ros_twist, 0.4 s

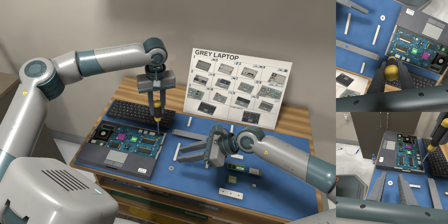R 467 -183 940, 15 78 -61, 98 -19 -1, 32. L 621 -79 1002, 0 0 -100, -32 95 0, 29. Base. Camera -56 -180 1696, 69 6 -72, 8 -100 0

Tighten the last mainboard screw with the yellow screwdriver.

right_twist: {linear: {x: 0.000, y: 0.000, z: 0.000}, angular: {x: 0.00, y: 0.00, z: 0.00}}
right_gripper: {position: 0.032}
left_twist: {linear: {x: -0.007, y: 0.005, z: 0.001}, angular: {x: 0.00, y: 0.00, z: 1.99}}
left_gripper: {position: 0.020}
cmd_vel: {linear: {x: 0.000, y: 0.000}, angular: {z: 0.000}}
